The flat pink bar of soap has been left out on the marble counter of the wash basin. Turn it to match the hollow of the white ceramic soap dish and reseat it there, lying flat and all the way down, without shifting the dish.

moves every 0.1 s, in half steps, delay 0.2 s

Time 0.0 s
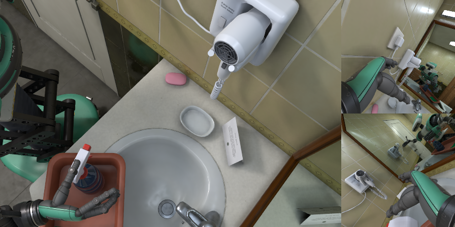C568 R470682283560496580579485440096t515488623i521606624m504606625r487607622l472604602e356733291 L475639404536524410409532473096t515512623i521394624m504394625r487393622l472396602e381661500

hold
R500492500e504500504 L498492500
R498478500e513494511 L496478500e492472499
R496460500500500498500e515480513 L496460500500500498500e488448497
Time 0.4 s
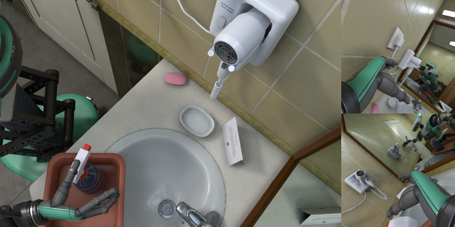C568 R470682283560496580579485440096t515488623i521606624m504606625r487607622l472604602e357733291 L475639404536524410409532473096t515512623i521394624m504394625r487393622l472396602e381661500

R496450500e515470509 L496448498e485430495
R498446500e514466503 L498446498e487428493
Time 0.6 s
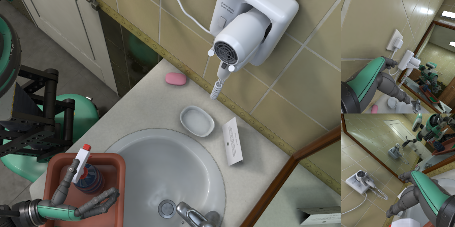C568 R469679283560495580579485440096t515488623i521606624m504606625r487607622l472604602e358733292 L475636404536524410410533473096t515512623i521394624m504394625r487393622l472396602e380659500

R502452500e512464501 L500452500e489434495
R504458500e508464503 L502460502e492444497
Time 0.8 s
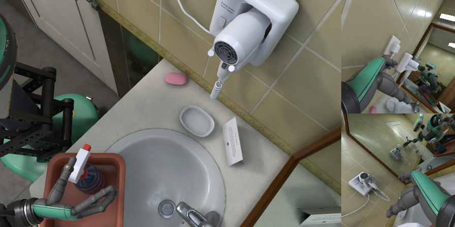C568 R469673283560495580579484440096t515488623i521606624m504606625r487607622l472604602e359730292 L474630404536524410410533473096t515512623i521394624m504394625r487393622l472396602e378651499

R502464500e507464505 L504464502e496450498
R502474500500500502500e503466512 L504474500500500502500e500460500
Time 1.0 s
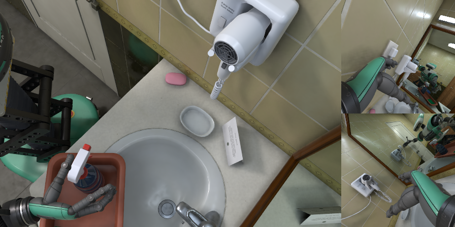C568 R469666283560495580579484440096t515488623i521606624m504606625r487607622l472604602e361724293 L474624404536524410410533473096t515512623i521394624m504394625r487393622l472396602e377641498

R502488500e503478514 L504488500e502478502
hold
